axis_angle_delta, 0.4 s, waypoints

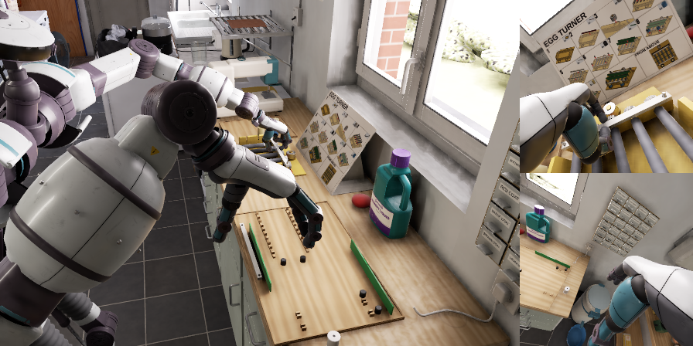R 621 -423 479, 0 0 -100, 100 0 0, 119, tips 21 -14 152, 30 130 154, 6 130 155. L 744 659 45, 7 0 -100, -96 -29 -7, 0, tips 24 -43 133, 27 -72 136, 9 -56 78. Base. Camera 587 -963 922, 4 85 -52, 100 -4 1

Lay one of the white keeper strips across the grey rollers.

right position: 0.0 0.0 0.0; rotation: -0.90 -0.33 -0.27 0.2; thumb: 0.0 0.0 0.0; index: 0.0 0.0 0.0; middle: 0.0 0.0 0.0
left position: 0.0 0.0 -0.1; rotation: 0.06 1.00 0.08 0.5; gripper: 0.2; thumb: 0.0 0.2 0.0; index: 0.0 -0.1 0.0; middle: 0.0 0.0 0.0
base: 0.0 0.0 0.0
